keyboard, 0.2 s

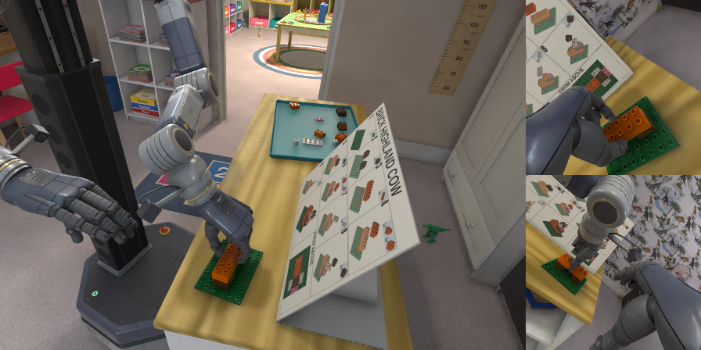R -241 384 334, 42 90 -14, 89 -44 -14, 96, tips 15 -12 123, 21 106 124, 4 106 125, -13 107 122, -28 104 102. L -36 482 372, 2 100 3, -94 1 34, 14, tips 16 -27 124, 16 -68 125, 7 -45 63, -10 -43 56, -22 -42 51. Base. Camera 1311, 3 61 80, 100 -6 0

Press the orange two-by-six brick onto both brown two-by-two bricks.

L> f5 x14 thumb 1 -7 -4 index 2 7 -4
